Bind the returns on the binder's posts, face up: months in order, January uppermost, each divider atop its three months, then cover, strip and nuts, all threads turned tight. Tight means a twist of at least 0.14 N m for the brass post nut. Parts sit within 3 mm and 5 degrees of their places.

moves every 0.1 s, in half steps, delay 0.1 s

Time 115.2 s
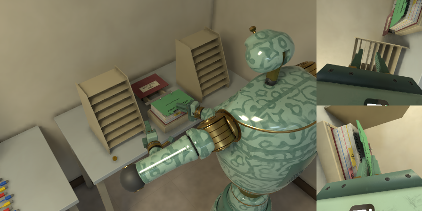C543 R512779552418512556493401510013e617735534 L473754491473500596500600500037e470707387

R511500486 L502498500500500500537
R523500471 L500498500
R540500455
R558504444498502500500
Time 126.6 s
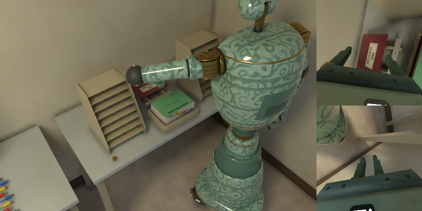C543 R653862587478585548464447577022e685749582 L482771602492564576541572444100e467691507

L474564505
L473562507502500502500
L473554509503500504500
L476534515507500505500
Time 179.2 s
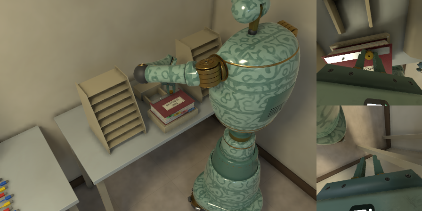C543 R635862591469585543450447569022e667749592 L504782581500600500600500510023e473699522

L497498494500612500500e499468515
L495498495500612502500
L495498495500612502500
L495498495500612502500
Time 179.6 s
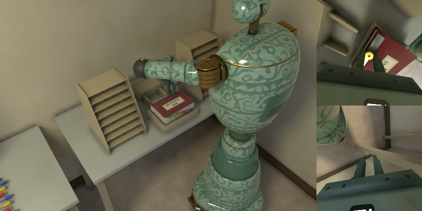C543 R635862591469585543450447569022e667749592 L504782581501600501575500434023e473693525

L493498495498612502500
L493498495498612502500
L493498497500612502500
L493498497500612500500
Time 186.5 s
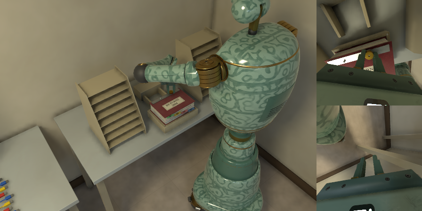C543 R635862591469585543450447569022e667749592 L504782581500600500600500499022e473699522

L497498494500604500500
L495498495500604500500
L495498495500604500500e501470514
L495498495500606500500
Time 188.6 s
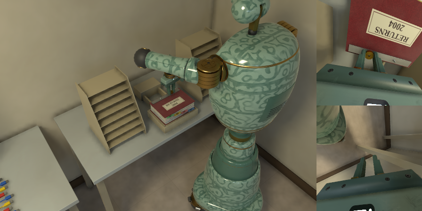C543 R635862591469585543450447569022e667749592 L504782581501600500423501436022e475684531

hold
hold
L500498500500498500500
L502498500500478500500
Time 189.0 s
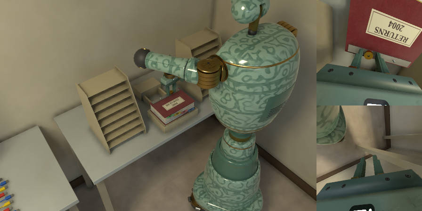C543 R635862591469585543450447569022e667749592 L504782580501600500423501436036e474684531

L502498500500440500500
L500500500498412500500
L500500500498404500500
L500500500500404500500
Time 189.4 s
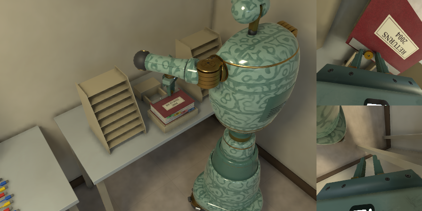C543 R635862591469585543450447569022e667749592 L504782580501600500452500412036e474686529

L500500500500404500500
L500500500498402500500
L502500500498402500500
L500498500498402502500
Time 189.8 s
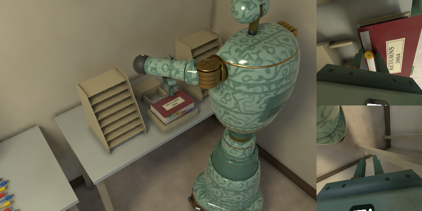C543 R635862591469585543450447569022e667749592 L504782581501600499529499404036e473690527

L500498500500404502500
L500500500500426500500
L502500498500462500500
hold
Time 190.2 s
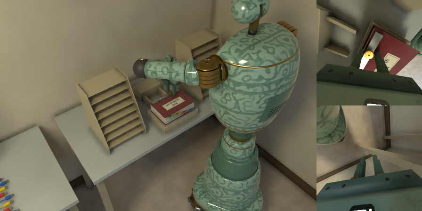C543 R635862591469585543450447569022e667749592 L504782581501600500578499437036e473694525

hold
L500500500500500500500
L500492500
L500476500
L489456504502496500508
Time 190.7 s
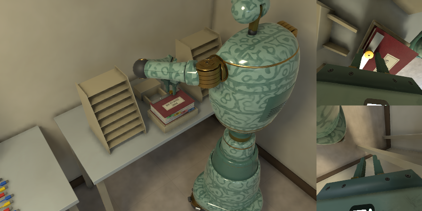C543 R635862591469585543450447569022e667749592 L504781581501600500579499438036e473694525

L467442510504486501500
L446440515506476501500
L431446522508468500500
L421454526510464500500
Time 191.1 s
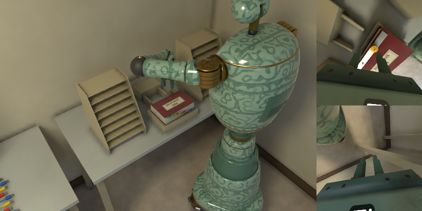C543 R635862591469585543450447569022e667749592 L498771582500600503584501446044e470688520

L419458524510464500500
L417458524511464502500
L419458524509464502500
L419458526511464502500
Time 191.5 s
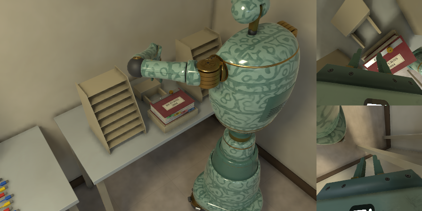C543 R635862591469585543450447569022e667749592 L481762587498599510595505470044e468685515

L419458526511464502500
L419456524511464502500
L419456524511464502500
L419458524511464502500
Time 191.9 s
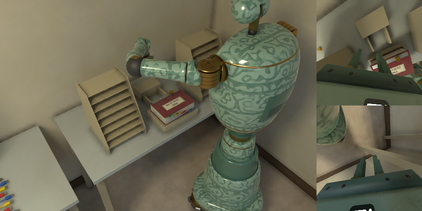C543 R635862591469585543450447569022e667749592 L464753592494599516600507496044e468682513

L419458524511464502500
L427462521509468502500
L438466518509472502500
L454474515507478503500
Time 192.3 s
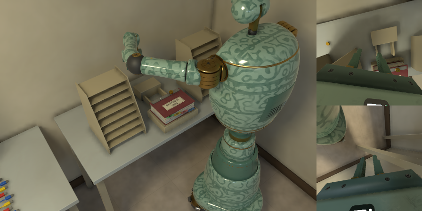C543 R635862591469585543450447569022e667749592 L447744597489597521597507522044e468680516

L469482510505486503500
L483490505502492502500
hold
hold
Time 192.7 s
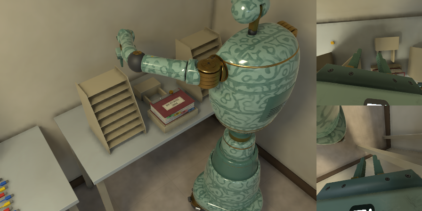C543 R635862591469585543450447569022e667749592 L440740599485596522594507533044e469679518

hold
hold
hold
L500488488500506500500
L501472473500510500500
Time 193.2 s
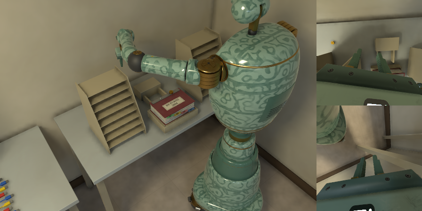C543 R635862591469585543450447569022e667749592 L439740599485596523594507533044e469679518

L501448453502518500500
L501430435502524498500
L501420424503530495500
L501418422503532495500
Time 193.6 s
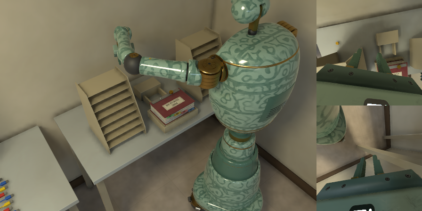C543 R635862591469585543450447569022e667749592 L440729588489596525598506520044e466675507

L501416422501530496500
L503418422501530496500
L503428432501526496500
L501442445502522498500
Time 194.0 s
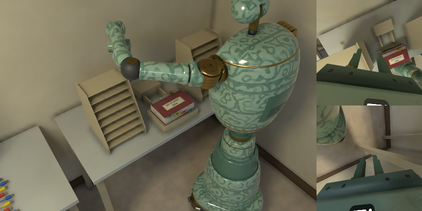C543 R635862591469585543450447569022e667749592 L440712572497596529600504498044e466669491

L501458461500516498500
L501474475500510498500
L502488489
hold
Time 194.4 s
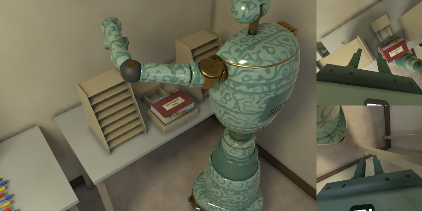C543 R635862591469585543450447569022e667749592 L440704565501595530599503488044e467667484

L502498500
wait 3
B500501499
B500505496
B499511493
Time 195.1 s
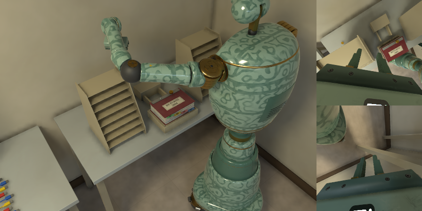C543 R635862591469585543450447569022e667749592 L441704565501595530599502488044e467667484

B499517488
B499522484
B498527480
B498532477
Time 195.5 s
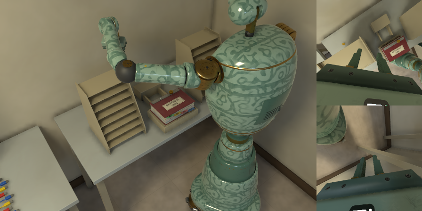C543 R632862586471585544453447570022e664749586 L437704566502595530599503485044e460667484

B498537473
B498541470
B498545468
B498548466
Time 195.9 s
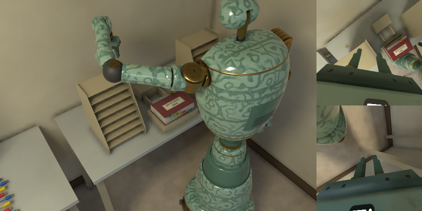C543 R625862574474585546458447574022e657749571 L429704569504595529597503478044e446667485

B497550464
B497552463
B498554462
L498500500 B498554461
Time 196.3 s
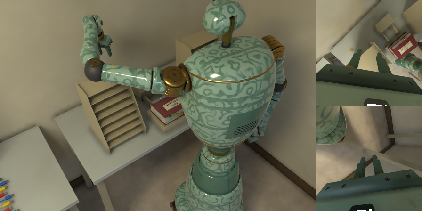C543 R614862558479585549466447578022e646749552 L419704573507596529595503468044e427667488

B498554461
B498553462
B497552462
B497550464
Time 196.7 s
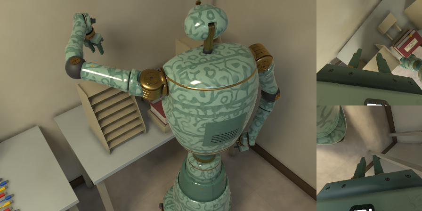C543 R600862542485585551475447581022e631749533 L408704580511595528590502457044e406667495

B498548466
B498544468
B498540471
B498536474
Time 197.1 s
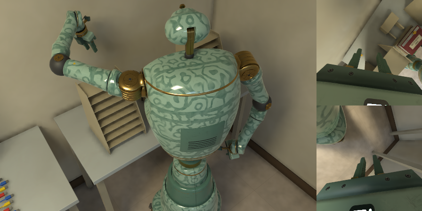C543 R587862530490585552483447583022e616749518 L398704587513595527585502448044e389667502

B498532477
B498527481
B499522485
B499516489
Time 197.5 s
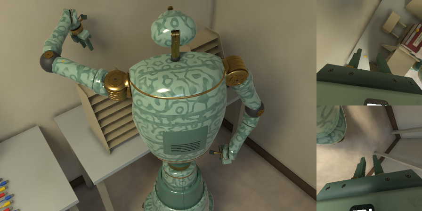C543 R577862522493585553489447584022e605749508 L393704592515595526582502442044e377667508

B499510493
hold
hold
hold
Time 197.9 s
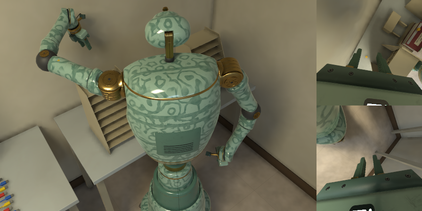C543 R573862520495585553491447584022e601749505 L391704593516595525580502441044e374667510

hold
hold
hold
hold
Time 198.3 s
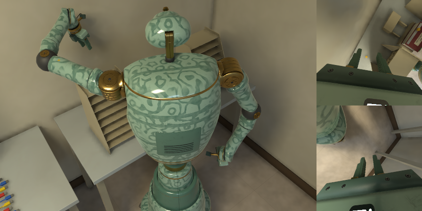C543 R573862520495585553491447584022e601749505 L391704593516595525580502441044e374667510

L499514494500502500500
L494534489500506500500
L488564480500510498500
L482588473502512498500
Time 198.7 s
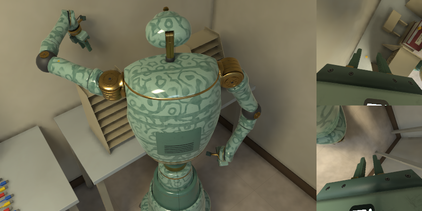C543 R573862520495585553491447584022e601749505 L391707592516596525579502439044e373668509

L481602467502514498500
L481604465500516498500
L481606465500516498500
L483604467502516498500
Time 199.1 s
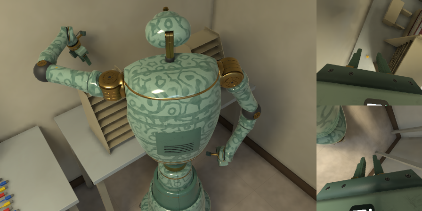C543 R573862520495585553491447584022e601749505 L387728586520595523573502431044e370676502

L483604467502516498500
L481606467502516498500
L481606467500516498500
L481604465500516498500
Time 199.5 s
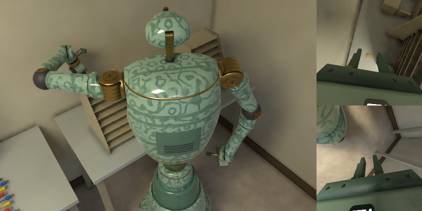C543 R573862520495585553491447584022e601749505 L383750579524595521564501423044e368683497

L481604465502516498500e501520506
L481606467502516498500e504522511
L482604469502516500500
L481602467502514500500
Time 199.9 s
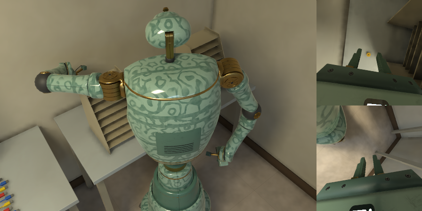C543 R573862520495585553491447584022e602749505 L380772572528594518554500416044e369688498

L484590471502514500500
L487574476500512498500
L493550483
L494530489500504500500
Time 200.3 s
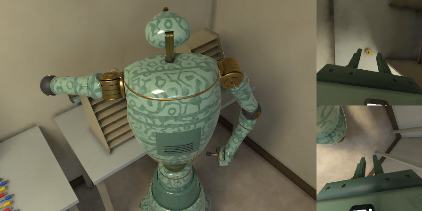C543 R573862520495585553491447584022e602749505 L377790567530594516546500411044e371695502

L497512494
hold
hold
hold
hold
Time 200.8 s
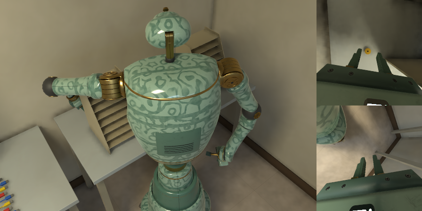C543 R573862520495585553491447584022e602749505 L376796565531594514543500410044e372698503

L500516500
L502534502
L505552503
L505560503
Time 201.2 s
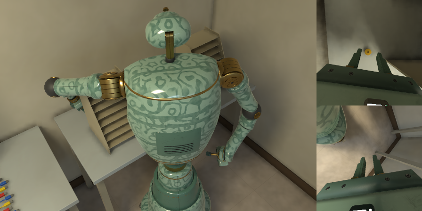C543 R573862520495585553491447584022e602749505 L376800565531594514543499410044e373700505

L504550501
L504532501
L502516500
L500508500
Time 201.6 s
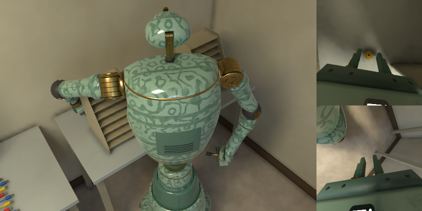C543 R573862520495585553491447584022e602749505 L377810565531594514543499410044e376707509

hold
L500502500
L500500500
hold
